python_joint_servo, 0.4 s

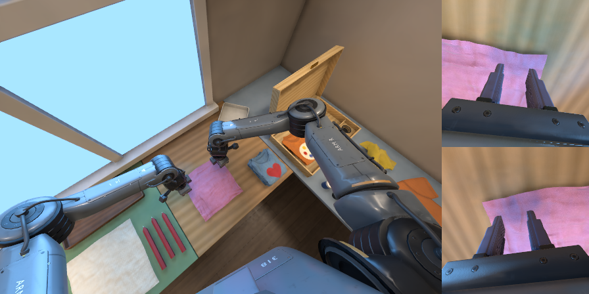R joints 72 25 -104 91 -68 -17 51, 436 -117 78, 0 0 -100, -97 -23 0, 38. L joints 75 22 -112 99 -65 -17 88, 388 92 79, 0 0 -100, 97 23 0, 37. Torso joints 516. Base. Head -25 67. Camera 213 -24 845, 36 -17 -92, -42 -91 0
right.servo_j([1.254, 0.441, -1.815, 1.581, -1.187, -0.290, 0.888])
right.gripper.move(0.038)
left.servo_j([1.318, 0.388, -1.948, 1.726, -1.134, -0.301, 1.544])
left.gripper.move(0.037)
torso.move(0.516)
base.move(0.000, 0.000, 0.000)
head.move(-0.429, 1.162)

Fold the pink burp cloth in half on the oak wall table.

right.servo_j([1.261, 0.519, -1.847, 1.753, -1.191, -0.342, 0.975])
left.servo_j([1.304, 0.392, -1.955, 1.853, -1.163, -0.369, 1.661])
left.gripper.move(0.042)
